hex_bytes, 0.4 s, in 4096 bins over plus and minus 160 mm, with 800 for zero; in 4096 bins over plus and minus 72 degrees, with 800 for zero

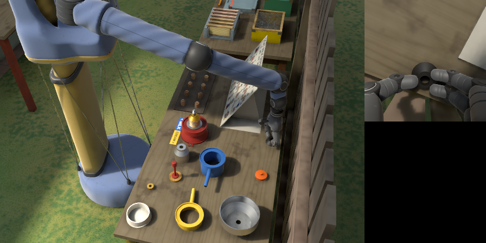R 399 1497 1353, 0 100 -1, -9 1 100, 21, tips 0 -24 158, 15 19 159, -15 19 160. Base. Camera 1507, -3 71 71, 100 4 0

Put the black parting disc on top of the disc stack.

8097FF7D9800800800F8880080D8038007EF7FE8007ED7FC800800800
